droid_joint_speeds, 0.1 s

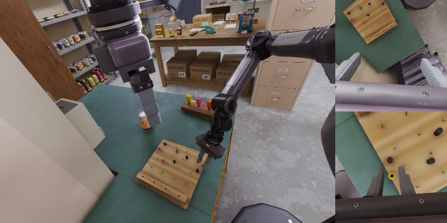R joints 72 49 -111 110 -29 -20 -102, 438 -78 44, 28 42 -86, 84 -54 0, 25. L joints 159 1 -146 82 -53 75 -155, 505 87 513, 0 0 -100, -71 71 0, 110. Torso joints 832. Base. Camera 348 277 677, 38 -66 -64, -91 -37 -17

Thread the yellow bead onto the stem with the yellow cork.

[-0.10, -0.05, -0.04, -0.12, 0.12, 0.01, -0.10, 0.77, 0.00, 0.00, 0.00, 0.00, 0.00, 0.00, 0.00, 0.00, 0.000, 0.000, 0.000, 0.00]
